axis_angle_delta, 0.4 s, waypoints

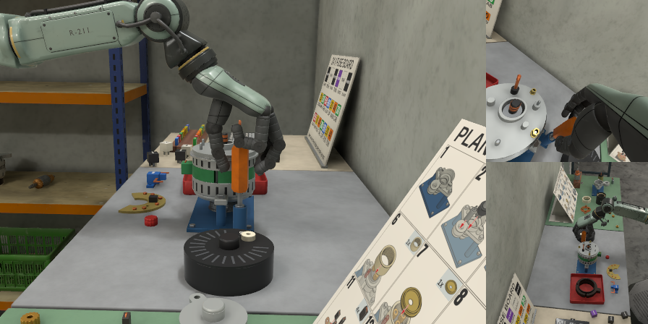R 585 -287 132, 0 0 -100, 88 -48 0, 40, tips 20 26 148, 31 85 150, 8 86 149, -14 48 79. Base. Camera 237 -950 323, 45 86 -25, 89 -46 2

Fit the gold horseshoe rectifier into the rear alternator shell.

position: -0.4 0.3 6.2; gripper: 4.1; thumb: 0.0 0.0 0.0; index: 0.0 0.0 0.0; middle: 0.0 0.0 0.0; ring: 0.0 0.0 0.0
base: 0.0 0.0 0.0
